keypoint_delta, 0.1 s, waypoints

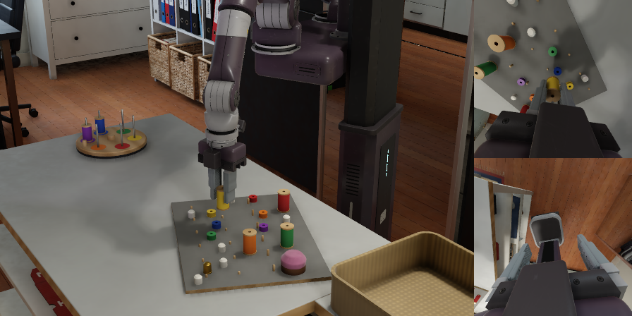R 26 571 2293, 0 100 0, 50 0 86, 94. L -39 701 1432, 0 100 -1, -81 0 59, 26. Base. Camera 789, 0 39 92, 100 1 0

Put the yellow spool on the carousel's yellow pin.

R499500501500500499500501499 L464490570510501498490501504 B500500500
